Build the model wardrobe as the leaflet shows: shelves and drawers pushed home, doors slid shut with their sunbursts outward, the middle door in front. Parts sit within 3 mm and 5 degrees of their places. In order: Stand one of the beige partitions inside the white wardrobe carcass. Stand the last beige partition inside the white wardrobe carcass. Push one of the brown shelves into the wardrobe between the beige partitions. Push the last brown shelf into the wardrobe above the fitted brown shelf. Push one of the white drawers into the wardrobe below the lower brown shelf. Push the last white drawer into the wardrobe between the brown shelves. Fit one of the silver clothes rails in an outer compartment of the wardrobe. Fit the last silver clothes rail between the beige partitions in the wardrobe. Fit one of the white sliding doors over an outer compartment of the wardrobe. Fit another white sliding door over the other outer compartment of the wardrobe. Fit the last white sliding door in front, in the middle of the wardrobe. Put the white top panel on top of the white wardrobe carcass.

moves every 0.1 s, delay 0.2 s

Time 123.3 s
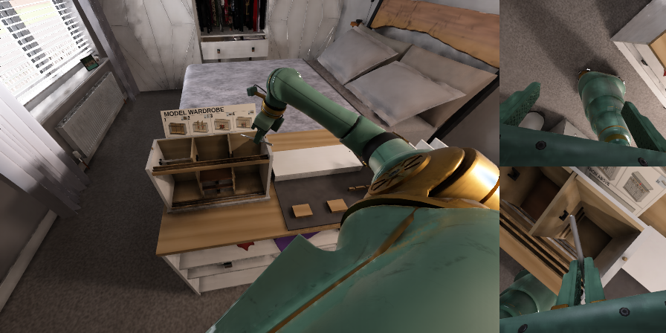C546 R504605380471595515547501588007e578575331 L390591249500600499574500567110e377540178 E457546

R444499503501488500500e445506510
R447500503501488500500e446503507
R451501503501489501500
R463505502501492501500
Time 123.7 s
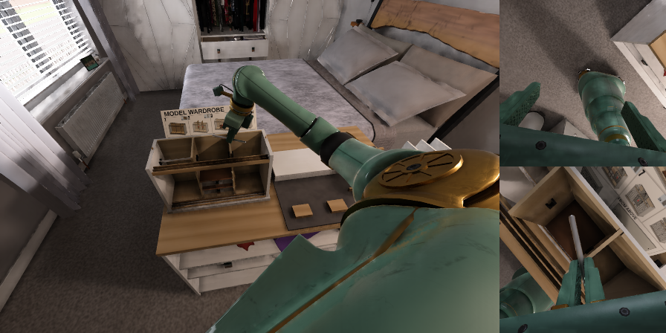C546 R481605382469595510530500595007e556579337 L390591249500600499574500567110e377540178 E457546

R476509502501495500500
R489507501
R497502500500499501500
hold
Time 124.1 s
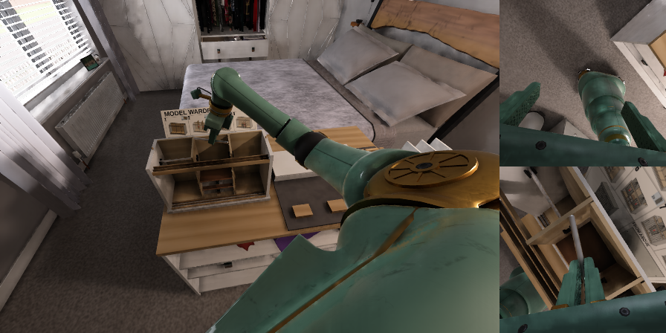C546 R467608383468595507520500598007e540580338 L390592249501600499574500567110e377540178 E457546

hold
R501506500
R502514500
R501516500500498500500
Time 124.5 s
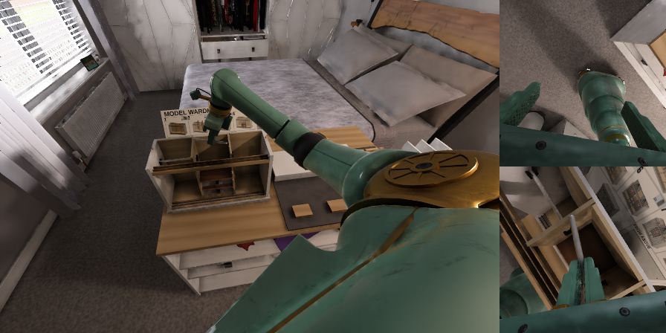C546 R467608383467594507520500598007e539580338 L390591249501600500574500567110e377540178 E457546

R501514500500495500500
R500513500500490500500
R500513500500485500500
R500513500500483500500
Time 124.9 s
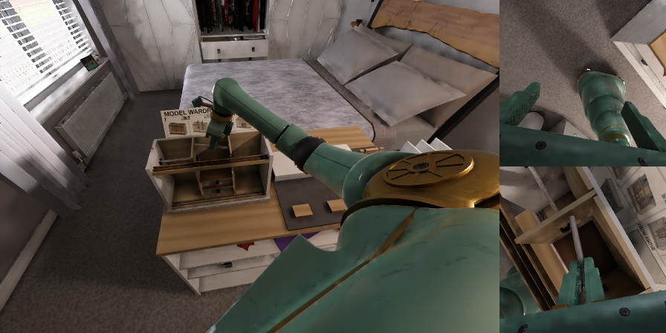C546 R467615383467594505515500599007e539582337 L390591249501600500574500567110e377540178 E457546

R500512500501484500500
R501512500501487500500
R501510500500491500500
R500506500
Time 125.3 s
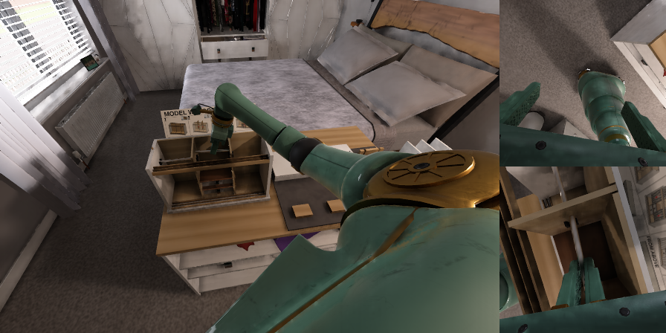C546 R467620383467594497491500600007e537583336 L390591249501600500574500567110e377540178 E457546

hold
hold
hold
R501501500
R501503500
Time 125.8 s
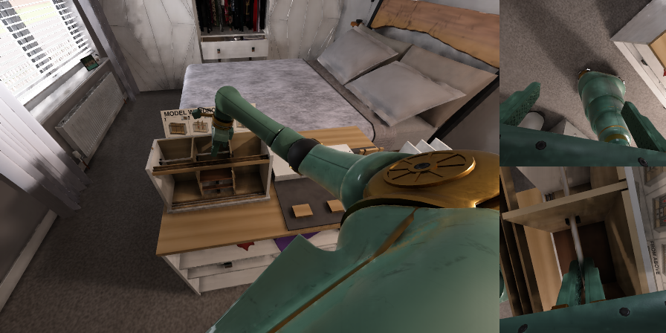C546 R467623383467594495486500599007e536583336 L390591249501600500574500567110e377540178 E457546

R500505499
R500505499
R500505500
R500505500
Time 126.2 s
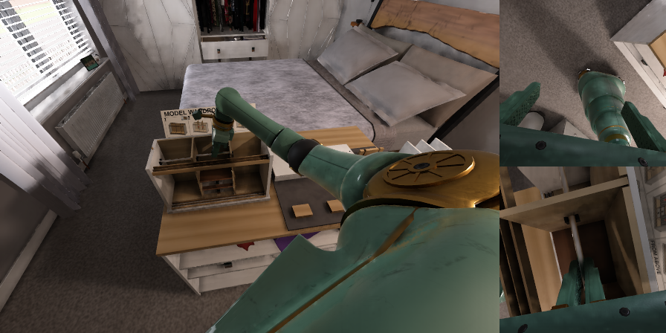C546 R467624383468594495486500599007e536583336 L390591249501600500574500567110e377540178 E457546

R500504500
R501502500501500500500
hold
hold
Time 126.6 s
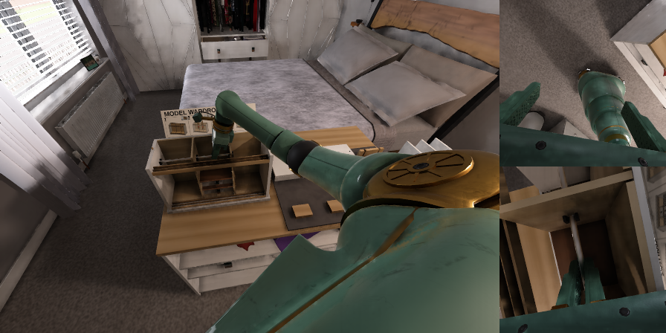C546 R467626383468594495486500599007e536584335 L390591249501600500574500567110e377540178 E457546

R500500500
hold
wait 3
R500500500500500500515 L504500488
R500498500 L508500475
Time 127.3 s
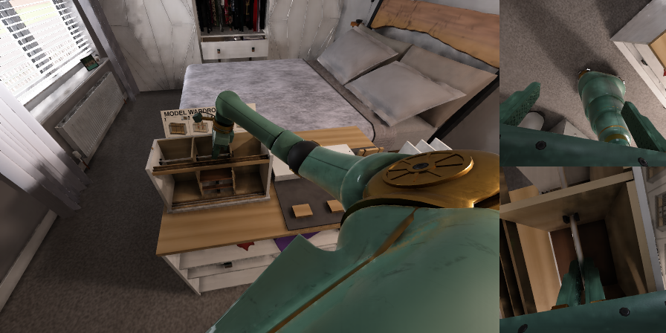C546 R467626383467594496485499599007e536584335 L390591249501600500574500567110e377540178 E457546

R501489500 L512499465
R501478499 L514499460
R500470499 L514500458
R500466499500500500510 L514500459
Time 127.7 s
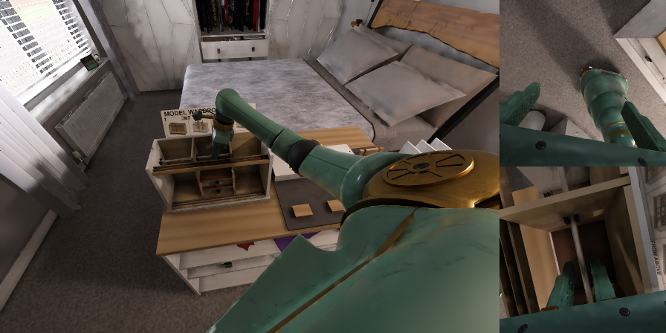C546 R467623383468594496485499599022e536583335 L394591238500600500574500567110e378540169 E457546

R500464500 L512500466
R502464502500501500500 L509500474
R511464505500504502500 L505500486
R522466509501508504500 L502500495
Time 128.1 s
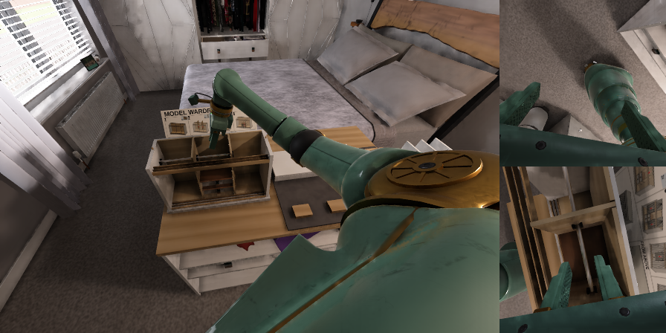C546 R467608383467594496486499599032e537578339 L399591223500600500574500567110e385540153 E457546

R534479514501512505500
R541494517501515506500e539506496
R544501519502516507500e541510491
R544503519502516508500
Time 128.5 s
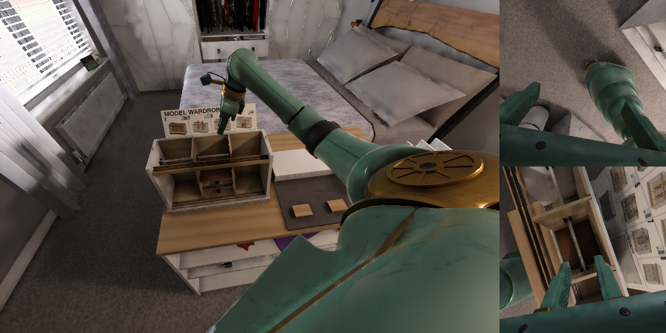C546 R478597388462592503500497600032e546574341 L400591220501600500574500567110e387540149 E457546

R544503519502516508500
R545503519502517507500
R545503519502516507500e534504485
R545503519502516507500e529505484
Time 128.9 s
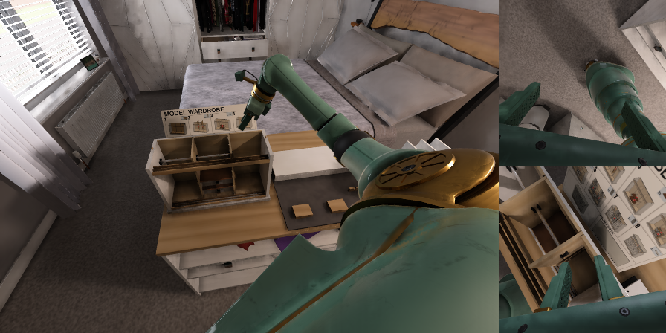C546 R497598396454587516524495597032e564577337 L400591220501600500574500567110e387540149 E457546

R545503519502516507500e526505483
R545503518502517507500e523505484
R544503518502516506500e518507484
R541502517502515506500
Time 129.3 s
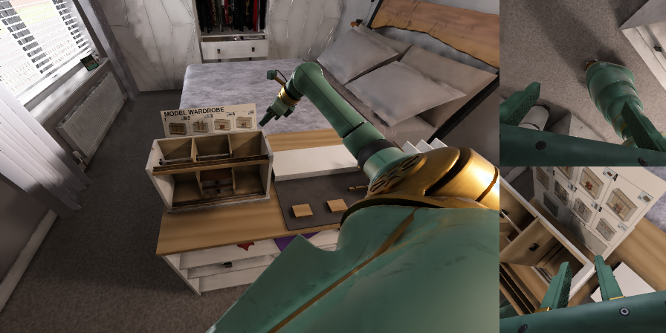C546 R516600404450581530547496588032e577579330 L399592220501600500574500567110e387540149 E457546

R533502514501512505500
R523502510501509503500
R512501505501505501500
hold
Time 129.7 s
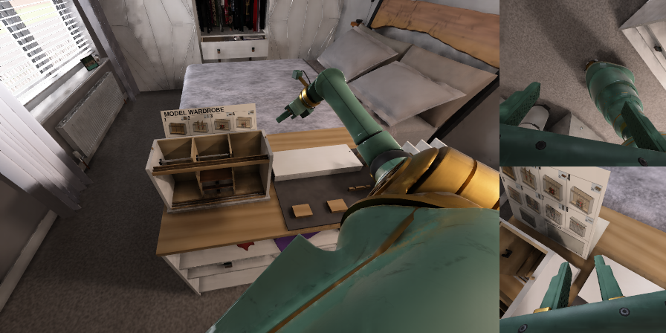C546 R532601410451576541564499577032e583582324 L399592220501600500574500567110e387540149 E457546

R500500500500500500500
hold
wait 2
B501499494
B503498483
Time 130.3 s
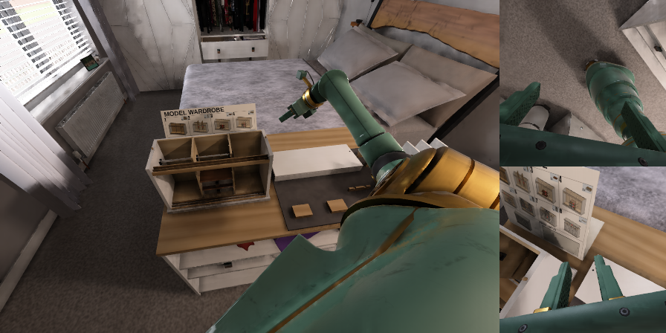C546 R534601411451576543566499575032e584582323 L399592220501600500574500567110e387540149 E457546

B505498470
B506497459
B508495449
B509494439
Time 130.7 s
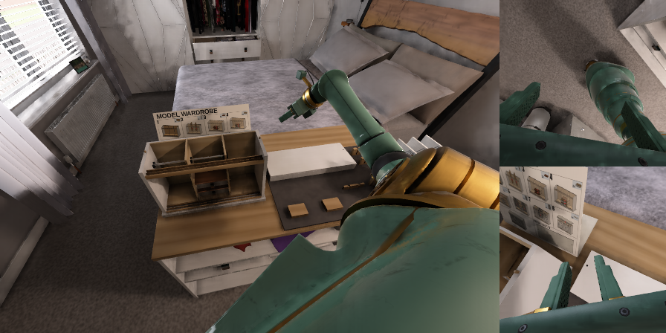C546 R534601411451576543566499575032e584582323 L399592220501600500574500567110e387540149 E457546

B510493432
B511492426
B512492423
B512493421
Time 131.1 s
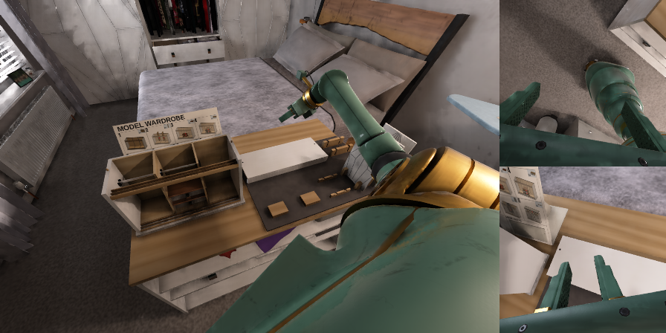C546 R534601411451576543566499575032e584582323 L400592220501600500574500567110e387540149 E457546

B512493421
B511492425
B511493429
B510494437
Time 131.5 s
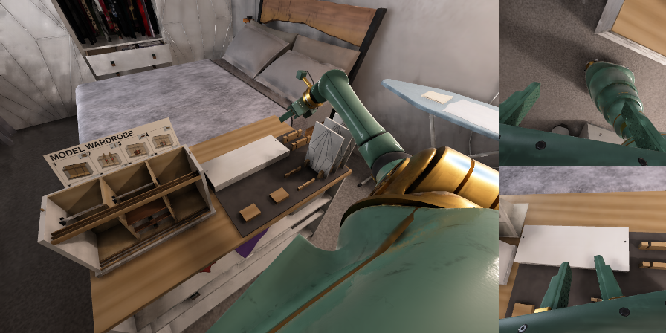C546 R534601411451576543566499575032e584582323 L400592220501600499574500567110e387540149 E457546

B508495445
B507495454
B506497466
B503498479
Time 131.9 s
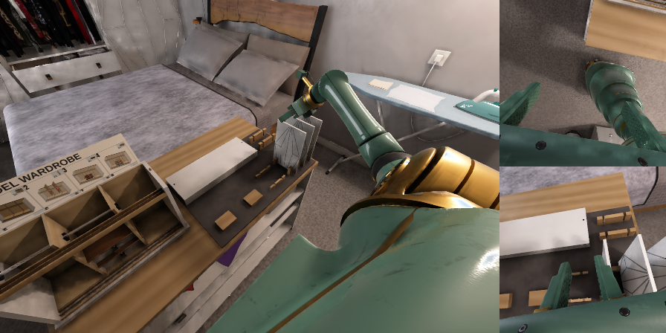C546 R534601411451576543566499575032e584582322 L400592220501600499574500567110e387540149 E457546

B501499491
hold
hold
hold
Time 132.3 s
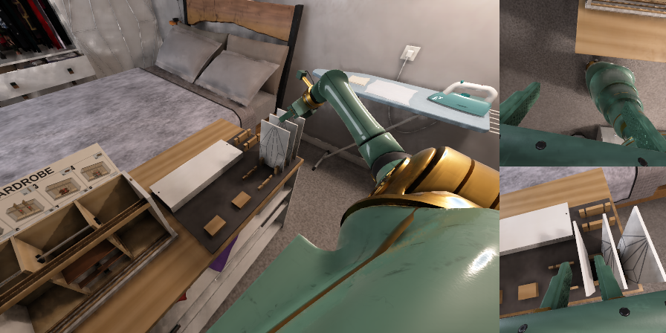C546 R534601411451576543566499575032e584582322 L399592220501600499574500567110e387540149 E457546

R500500500
hold
hold
R496508501
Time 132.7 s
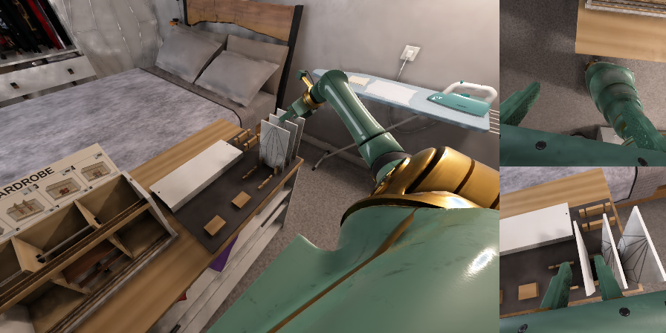C546 R534601411451576543566499575032e584582323 L399592220501600500574500567110e387540149 E457546

R493517502500499500500
R493519502
R496516501
R498514500500500500500
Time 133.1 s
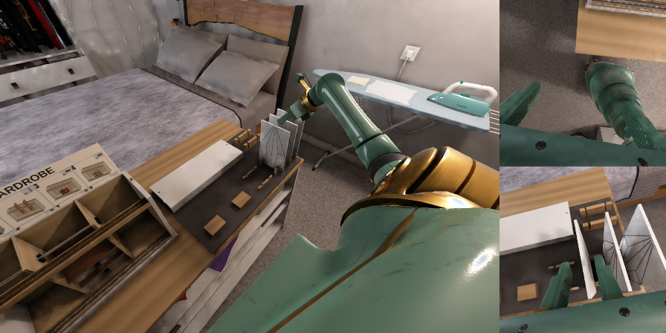C546 R532605412451576543565499576032e582584323 L399592220501600500574500567110e387540149 E457546

R500514500
R500514500
R500513500
R500508499
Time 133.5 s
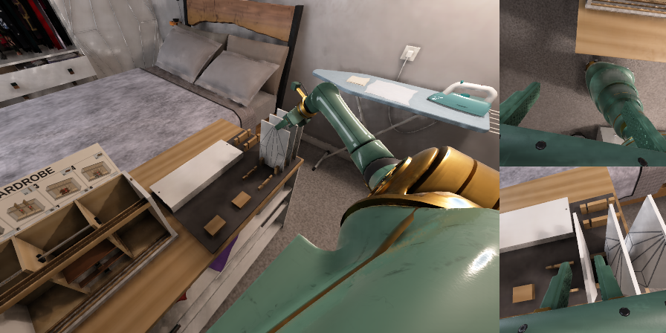C546 R531611412451576542565499576032e580586322 L399592220501600500574500567110e387540149 E457546

hold
hold
R501499500500500500468
hold
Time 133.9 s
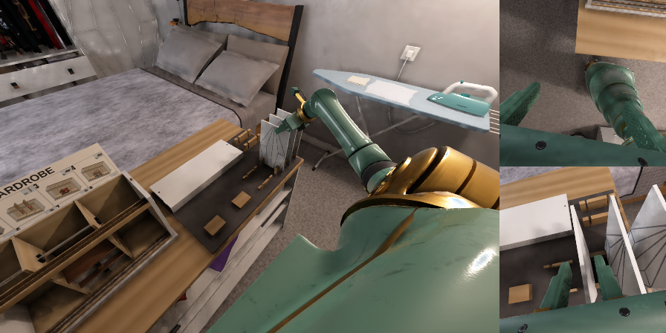C546 R531615412451576543565499576032e580588321 L399592220501600500574500567110e387540149 E457546

hold
hold
hold
hold
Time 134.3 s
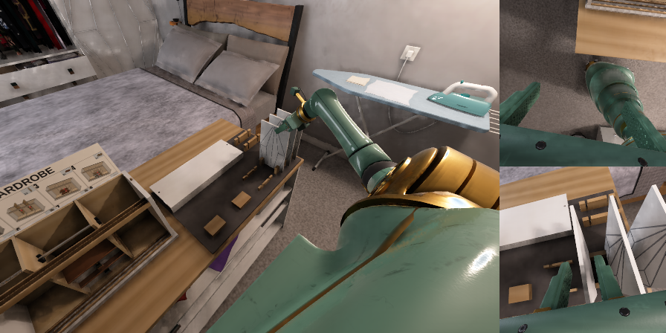C546 R531615412451576542565500576024e580588321 L399592220501600500574500567110e387540149 E457546

hold
hold
R500486500
R500473500
R500463500
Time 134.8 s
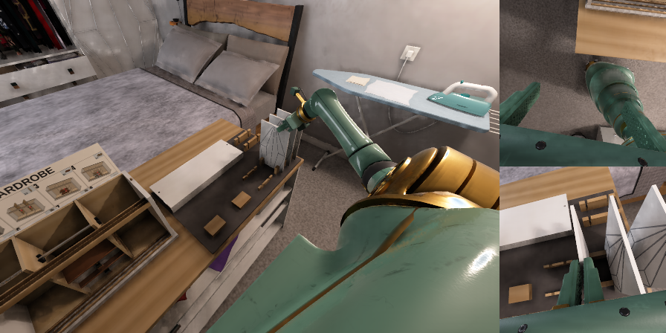C546 R531615412451576542565500576006e580588321 L399592220501600500574500567110e387540149 E457546

R499460499e505485509
R494460494500498500500
R487462487500496500500
R476465478501492501500
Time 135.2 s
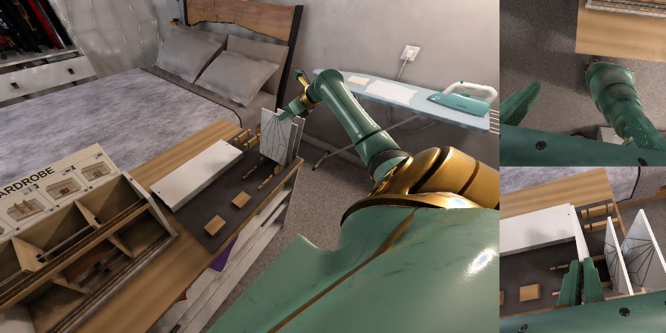C546 R531599411451576542565500576006e582582324 L399591220501600500574500567110e387540149 E457546

R466469469501489501500
R461472464500488500500
R461473463500488500500e499488508
R461473463500488501500e495488510
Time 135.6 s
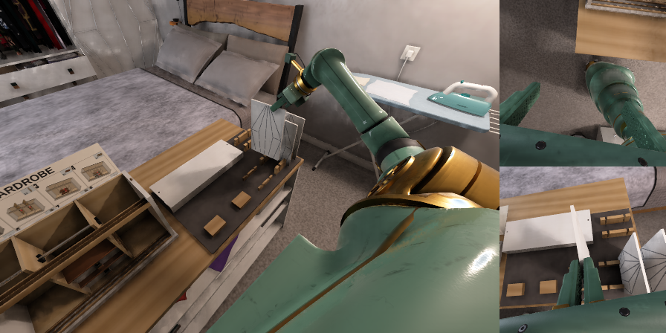C546 R519585401446576537555499583006e585576327 L399591220501600499574500567110e387540149 E457546

R461473463500488501500e493486512
R461472463500488501500e490484514
R461472464500487501500e486486515
R460472463500487501500e480488516
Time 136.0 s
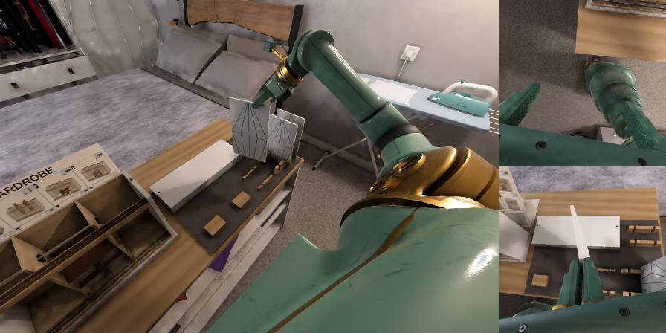C546 R503574386442576527541499591006e584569331 L399591220501600499574500567110e387540149 E457546

R460472463500488501500e474491517
R461473463500488501500e469492517
R461474462500487501500e464492517
R460475462500487501500e462493515
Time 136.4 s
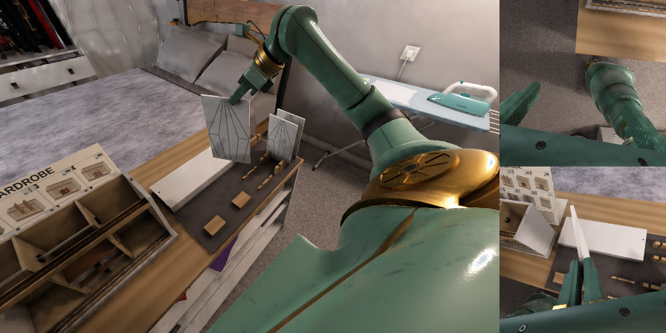C546 R487563371438577516524499597006e576564338 L399592220501600499574500567110e387540149 E457546

R459477462500488501500e459491514
R459480461500488501500e457492511
R459482461499487501500e455493508
R458484461499487501500
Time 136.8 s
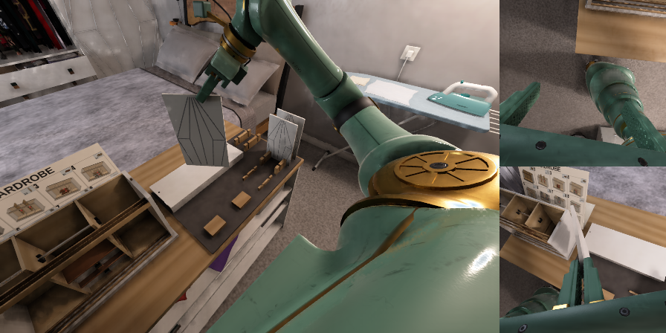C546 R469553355436577505507499600006e560560345 L400591220501600499574500567110e387540149 E457546

R458487461500487501500
R458489460500487501500
R458492460500488501500e451496495
R458494460500488501500e450498491
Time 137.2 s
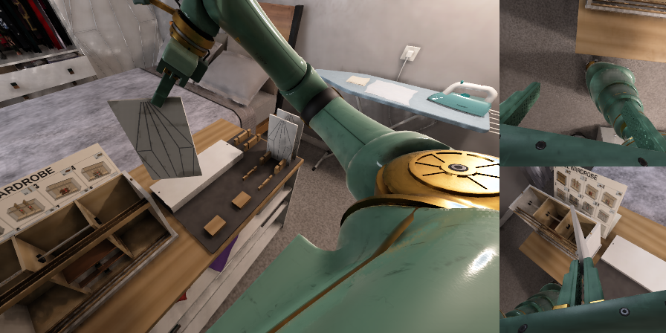C546 R451548339436576492487500599006e541556347 L399592220501600499574500567110e387540149 E457546

R457496460500487501500e451498487
R457498461500487501500e453498484
R458499461500488501500e454499481
R458500460500488500500e454498477
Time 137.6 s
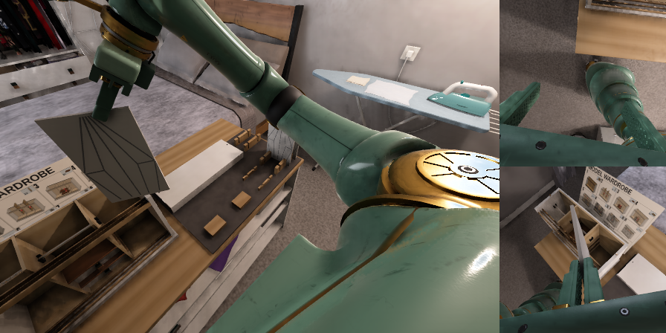C546 R433546322439576480469499595006e520554344 L399592220501600499574500567110e387540149 E457546

R457500461500488501500
R457500461499488501500
R458501461499488501500
R458500462500488501500
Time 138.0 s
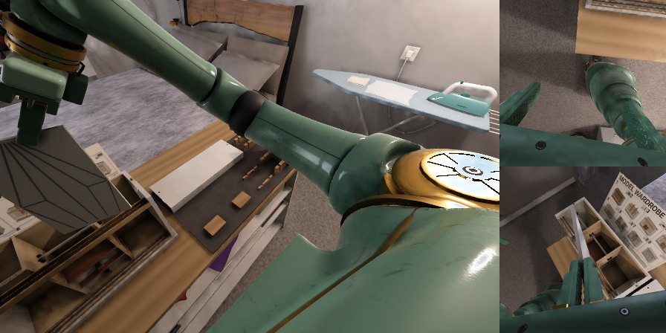C546 R414546306443577470452499588006e500552335 L399592220501600499574500567110e387540149 E457546

R458500462500487501500e461489460
R457499461500488501500
R458500461499488501500
R462502464500489501500e474469457
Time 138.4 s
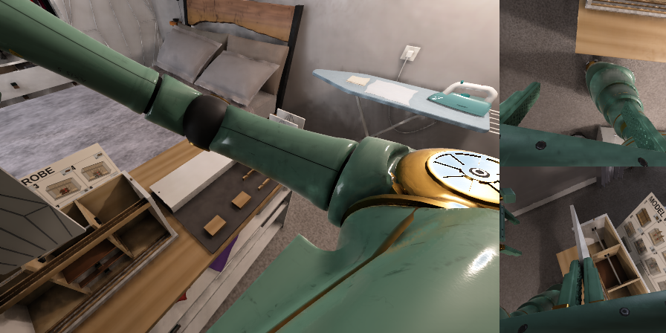C546 R396546289451577459436500577006e483547320 L400591220501600499574500567110e387540149 E457546

R467505470500491501500e482465460
R477510481500494501500e489475469
R487514491e494489484
R495510498e498498497
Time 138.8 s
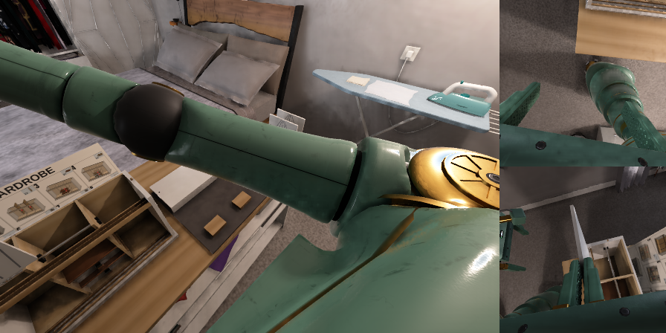C546 R381548275458577451425500566006e472535301 L400592220501600500574500567110e387540150 E457546

hold
hold
hold
R500509499
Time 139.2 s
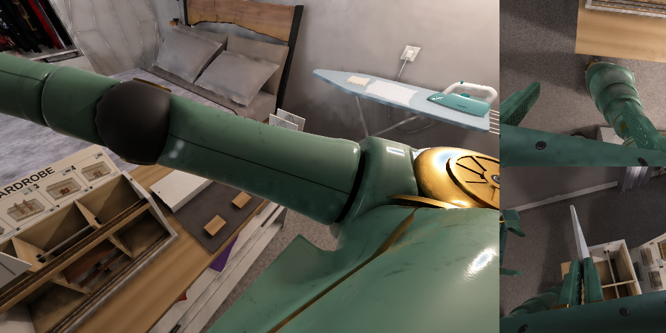C546 R378551273458576451424500565006e470532297 L399592220501600500574500567110e387540149 E457546

R499517499
R499517500
R500512501
R501508500
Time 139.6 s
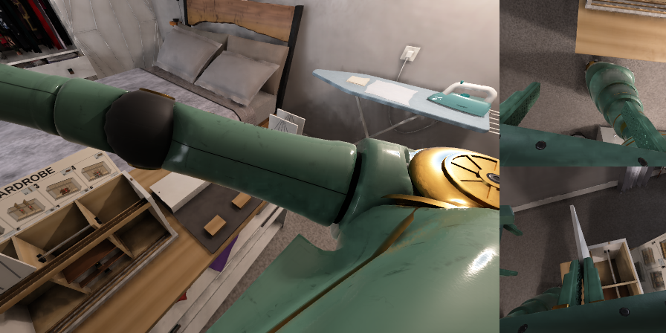C546 R378556273458576451424500565006e470535298 L400592220501600500574500567110e387540149 E457546

R501509500
R501515500
R501524500
R500534499
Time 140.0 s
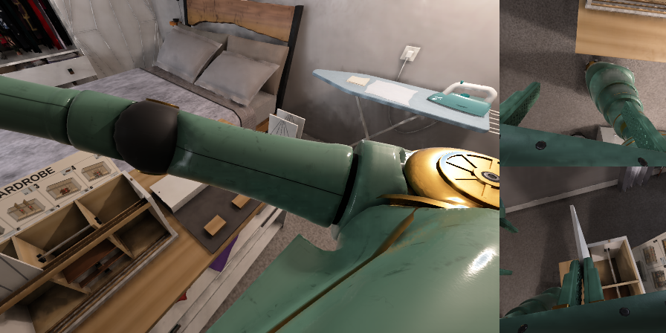C546 R378560273458576451424500565006e471539299 L399592220501600500574500567110e387540149 E457546

R500541499
R500544499
R500545499
R501545499
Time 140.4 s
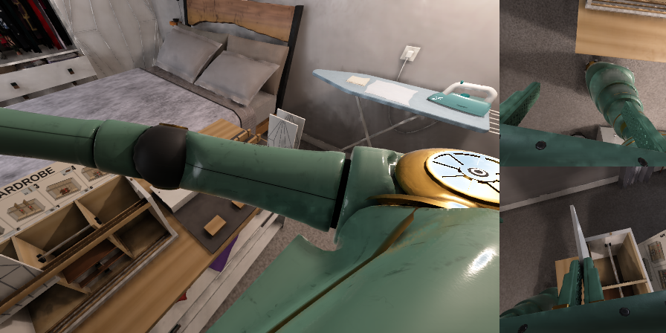C546 R378576273458576451424500565006e472548301 L400592220501600500574500567110e387540149 E457546

R501545499
R500545500
R500543499
R501536499
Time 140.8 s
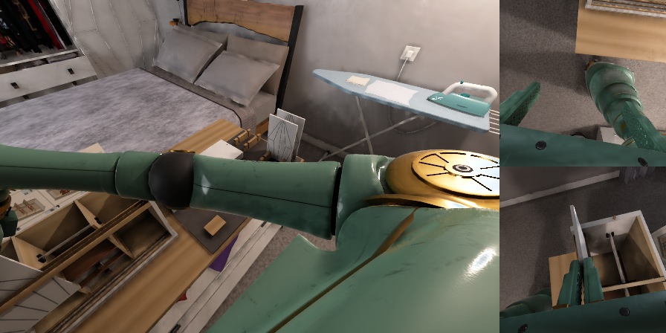C546 R378596273458576451424500565006e473559299 L399592220501600500574500567110e387540149 E457546

R501527499
R501514500
R501504500
hold
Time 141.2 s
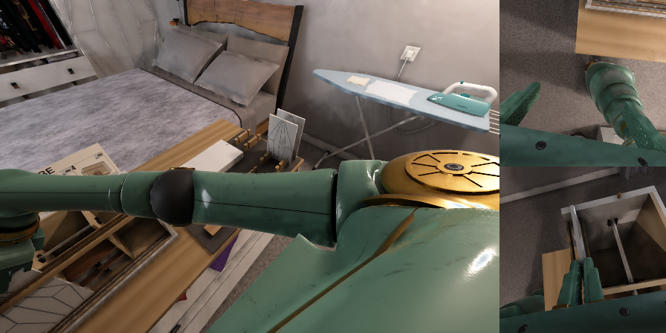C546 R377610272458576451424500565006e473564295 L400592220501600500574500567110e387540149 E457546

hold
R500500500500499500500e499495500
R500502500e498493500
R500504500e498494499
R500505500499500500500e498496499
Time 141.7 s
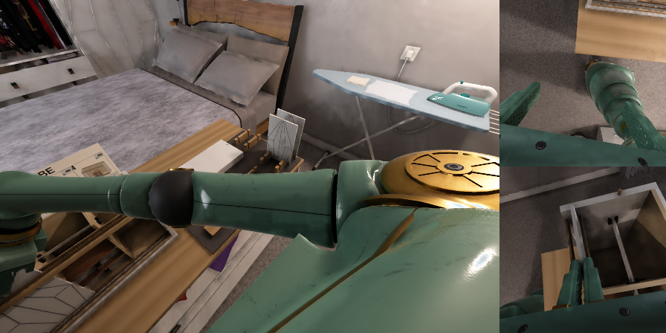C546 R377611272458576451424500565006e473564294 L400592220501600500574500567110e387540149 E457546

R500505500e499495499
R501504500e499496500
R501504500e499496501
R501502501e499497501
